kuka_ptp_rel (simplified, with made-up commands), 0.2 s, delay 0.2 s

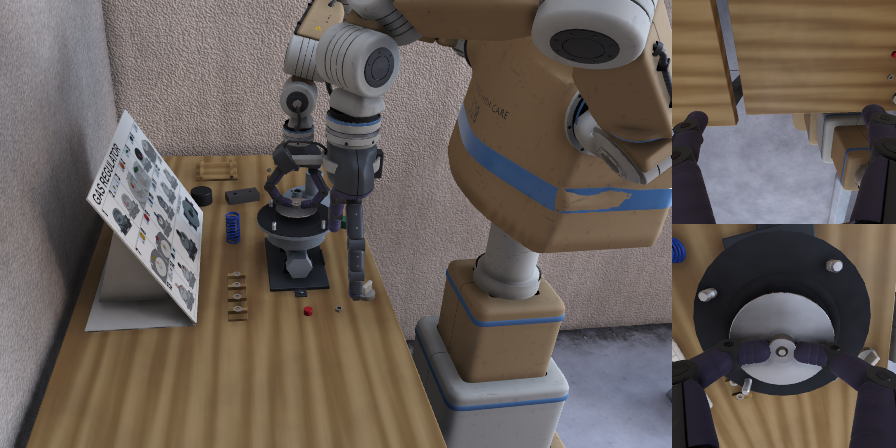R joints 104 14 -118 93 -65 12 4, 401 -165 134, -1 -1 -100, -97 25 0, 16, tips 0 -18 129, 0 15 130. L joints 137 31 -127 99 -75 36 -120, 398 294 320, 0 0 -100, 0 -100 0, 126, tips 0 75 146, 0 -74 147. Torso joints 550. Base. Camera 531 902 714, -17 -85 -49, -98 16 5

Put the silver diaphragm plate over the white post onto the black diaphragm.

R: PTP_REL {A1 -0.71, A2 -0.16, A3 -0.28, A4 -0.43, A5 0.38, A6 -0.52, A7 -0.20}
R: GRIP(1.4)
